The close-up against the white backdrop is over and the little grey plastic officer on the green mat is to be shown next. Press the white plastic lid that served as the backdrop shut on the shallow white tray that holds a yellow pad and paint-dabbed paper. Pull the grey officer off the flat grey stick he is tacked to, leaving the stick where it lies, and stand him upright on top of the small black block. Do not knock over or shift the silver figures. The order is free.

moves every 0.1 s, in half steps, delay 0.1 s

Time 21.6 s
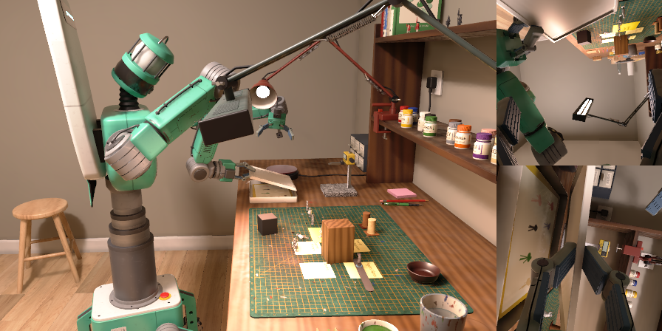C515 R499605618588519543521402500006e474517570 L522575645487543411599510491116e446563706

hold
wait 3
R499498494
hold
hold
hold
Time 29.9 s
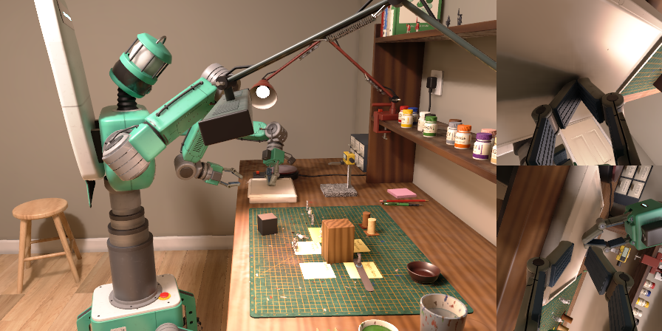C515 R486608615584537538534407515016e475515566 L517616619487580442559459431000e452572694

R486488502511518521500 L482444507496494502500
R480498503515522524500 L467442517489486501500
R480502503516524525500 L452460526482480504500
R482502504515526527500 L446472531479476504500
R482504504515526527500 L444472533479476504500
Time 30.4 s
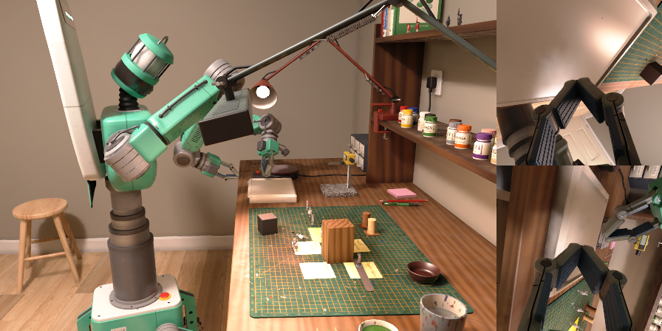C515 R483606615582550528553415497000e479516561 L510606623492574434568455442000e443571710

R480502503515524527500e527522481 L447474530479476504500
R483502502515524527500 L453476525480480503500
R484502501515524527500 L465482519485484503500
R484504501515524527500 L475486513490488503500
R482504501515524527500 L485490506
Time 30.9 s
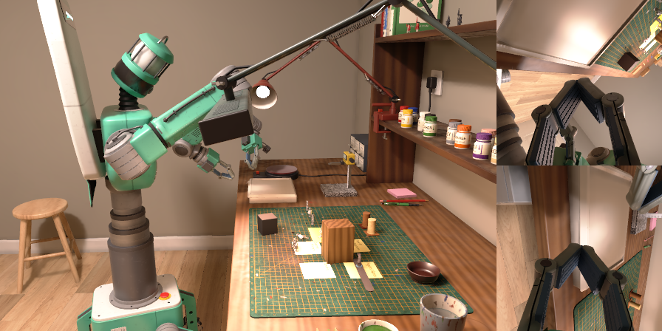C515 R479607616574565519567431475000e484520558 L499601630503564423578450462000e431574724

R482502501516524525500
R483502502516524525500
R483504502515524527500e524528478
R483502502515524527500e524530478
R482502501515524527500
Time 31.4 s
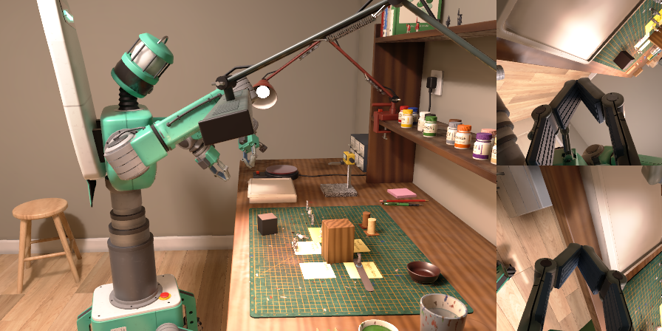C515 R474609617558580514573455449000e490526552 L497600631505562422579449465000e428574726

R482502501515524527500
R482502504515524527500
R482502504515524527500
R483502502515524527500
R482502501515524527500e519534475
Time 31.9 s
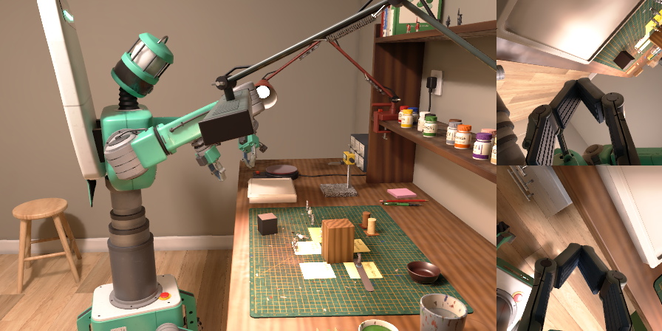C515 R469610619540590514567481429000e495532547 L497600631505562422579449465000e428574726

R480502503515524527500e519536475
R482502504516524525500e518532473
R483502502516524525500e515528474
R483502502515524527500e515534474
R482500504515524527500e515536474
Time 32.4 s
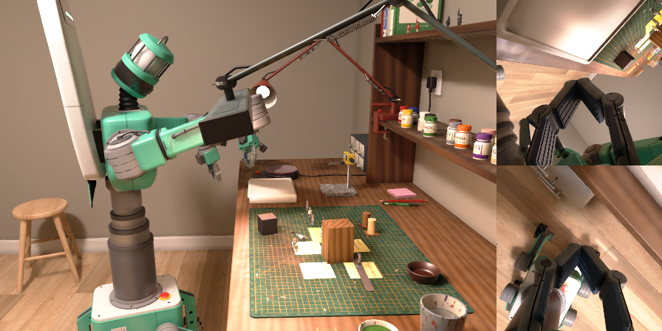C515 R465611620524595519553504415000e498538541 L497600631505562422579449465000e428574726

R482502504515524527500
R480502503515524527500
R482502501515524527500
R482500504515524527500
R484500505515524524500
